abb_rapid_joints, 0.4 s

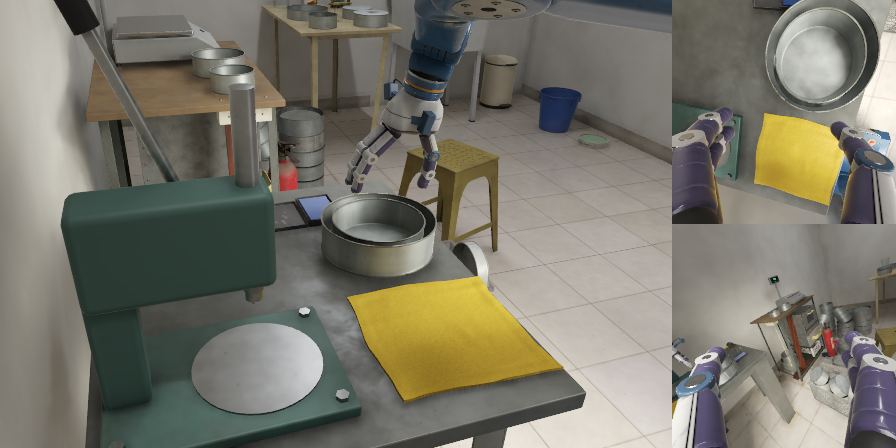R joints 142 73 108 62 -43 -50, 578 -305 1123, 73 69 -5, 64 -70 -30, 126, tips 0 -75 146, 12 74 147, -12 74 147. L joints 162 80 116 76 65 -51, 456 476 993, 16 18 -97, 11 -98 -16, 110, tips 0 62 148, 12 -65 148, -12 -65 148. Torso joints 831. Camera -305 826 1363, 83 -28 -48, -31 -95 2
T_ROB_R: MoveAbsJ [142.3,72.6,108.1,62.0,-42.7,-50.4], vmax, fine, tool0;
T_ROB_R: g_MoveTo 126.1;
T_ROB_R: Set_thumb [0.0,-74.9,145.6];
T_ROB_R: Set_index [11.5,73.7,146.7];
T_ROB_R: Set_middle [-11.5,73.7,146.7];
T_ROB_L: MoveAbsJ [162.0,79.5,115.8,75.8,65.5,-51.2], vmax, fine, tool0;
T_ROB_L: g_MoveTo 109.8;
T_ROB_L: Set_thumb [0.0,62.2,147.5];
T_ROB_L: Set_index [11.5,-64.7,148.0];
T_ROB_L: Set_middle [-11.5,-64.7,148.0];
Set_torso [831.0];

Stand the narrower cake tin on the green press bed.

T_ROB_R: MoveAbsJ [141.1,71.6,107.5,63.0,-43.9,-50.9], vmax, fine, tool0;
T_ROB_L: MoveAbsJ [147.3,67.3,121.1,51.4,51.5,-8.6], vmax, fine, tool0;
T_ROB_L: g_MoveTo 88.4;
T_ROB_L: Set_thumb [0.0,46.3,147.3];
T_ROB_L: Set_index [11.5,-49.1,148.3];
T_ROB_L: Set_middle [-11.5,-49.1,148.3];
Set_torso [832.1];
